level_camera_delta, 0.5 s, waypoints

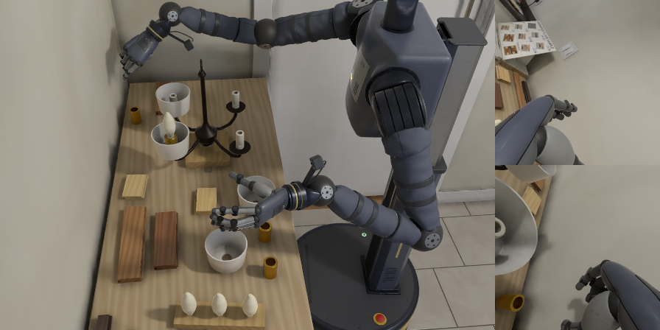R -365 848 1310, -53 83 18, -42 -6 -91, 32, tips 15 14 124, 15 79 125, 6 44 74, -10 40 66, -22 39 59. L -44 765 707, -95 -13 27, 27 1 96, 96, tips 15 12 123, 21 -106 124, 4 -106 125, -13 -107 122, -28 -104 102. Base. Camera 1894, 0 69 72, 100 0 0

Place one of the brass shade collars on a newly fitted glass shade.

R483621505508492500501t500500500i500499500m499500500r500500499l500500500 L500500500 B500500500
